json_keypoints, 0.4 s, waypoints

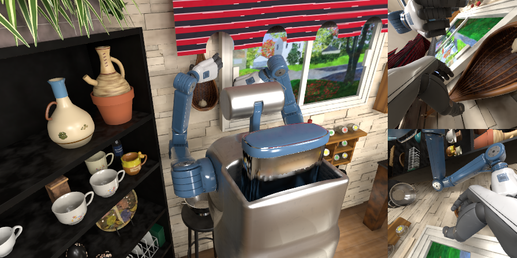R 479 -144 1424, 61 0 -79, 0 100 0, 38, tips 22 25 177, 22 107 178, 9 62 105, -14 57 94, -30 55 85. L 618 5 1613, 98 -15 15, 15 99 0, 97, tips 22 -8 176, 30 -127 178, 6 -126 178, -18 -127 172, -40 -138 151. Camera -627 396 1904, 86 -22 -46, -27 -96 -6
{"right": {"points": [406.1, -143.3, 1519.3, 479.2, -172.5, 1424.3, 479.4, -114.7, 1424.2], "thumb": [21.5, 25.3, 176.6], "index": [21.6, 106.8, 178.2], "middle": [8.7, 62.0, 105.1], "ring": [-14.0, 56.9, 93.7], "little": [-29.9, 55.4, 84.7]}, "left": {"points": [500.3, 22.2, 1595.1, 626.3, 62.4, 1613.0, 608.9, -53.3, 1613.4], "thumb": [21.7, -7.9, 176.5], "index": [29.7, -126.6, 178.3], "middle": [5.8, -125.9, 177.8], "ring": [-17.7, -126.5, 172.5], "little": [-39.6, -137.9, 150.5]}}

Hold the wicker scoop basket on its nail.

{"right": {"points": [405.5, -142.9, 1519.5, 478.7, -172.1, 1424.5, 478.8, -114.4, 1424.4], "thumb": [21.7, 25.5, 176.6], "index": [21.5, 107.0, 178.2], "middle": [9.1, 62.0, 105.4], "ring": [-14.2, 57.4, 93.7], "little": [-29.5, 55.4, 84.7]}, "left": {"points": [532.9, 17.8, 1599.0, 656.5, 41.8, 1617.7, 643.5, -42.3, 1618.0], "thumb": [21.6, -24.7, 176.5], "index": [29.7, -109.2, 178.3], "middle": [5.9, -107.7, 177.8], "ring": [-17.6, -108.7, 172.5], "little": [-39.4, -127.2, 155.5]}}
